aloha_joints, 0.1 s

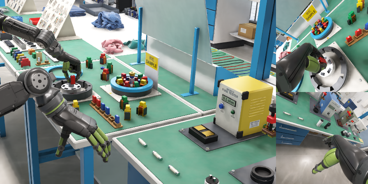R joints 96 97 -80 128 -105 74 -138, 381 -401 192, 1 0 -100, 99 -16 1, 96, tips 15 -12 123, 21 106 124, 4 106 125, -13 107 122, -28 104 102. L joints 53 98 -66 129 50 -57 64, 387 421 83, 2 2 -100, -95 -30 -3, 6, tips 15 -32 124, 15 -62 125, 6 -45 63, -10 -42 56, -22 -42 51. Torso joints 380. Base. Camera 335 -1310 733, 18 91 -38, 98 -18 3
[0.934, 1.703, -1.150, 2.244, 0.880, -0.986, 1.117, 0.07, 0.015, -0.032, 0.124, 0.015, -0.062, 0.125, 0.006, -0.045, 0.063, -0.010, -0.042, 0.056, -0.022, -0.042, 0.051, 1.671, 1.685, -1.399, 2.236, -1.837, 1.295, -2.403, 1.00, 0.015, -0.012, 0.123, 0.021, 0.106, 0.124, 0.004, 0.106, 0.125, -0.013, 0.107, 0.122, -0.028, 0.104, 0.102, 0.380, 0.000, 0.000, 0.000]

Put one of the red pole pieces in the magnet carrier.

[0.914, 1.695, -1.172, 2.237, 0.839, -0.956, 1.139, 0.00, 0.016, -0.042, 0.121, 0.017, -0.053, 0.123, 0.006, -0.045, 0.063, -0.010, -0.041, 0.057, -0.021, -0.041, 0.051, 1.671, 1.686, -1.399, 2.236, -1.837, 1.295, -2.403, 1.00, 0.015, -0.012, 0.123, 0.021, 0.106, 0.124, 0.004, 0.106, 0.125, -0.013, 0.107, 0.122, -0.028, 0.104, 0.102, 0.380, 0.000, 0.000, 0.000]
